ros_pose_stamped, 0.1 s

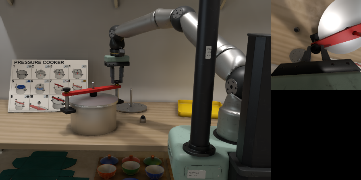R 563 423 209, 0 0 -100, -39 92 0, 30. Base. Camera -830 323 498, 97 1 -23, 1 -100 2
pose: {position: {x: 0.5633, y: 0.4231, z: 0.2092}, orientation: {x: 0.201, y: -0.980, z: -0.001, w: 0.000}}
gripper: {position: 0.0300}
base: {forward: 0.0000, left: 0.0000, turn_left: 0.000}

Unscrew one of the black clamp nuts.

gripper: {position: 0.0400}
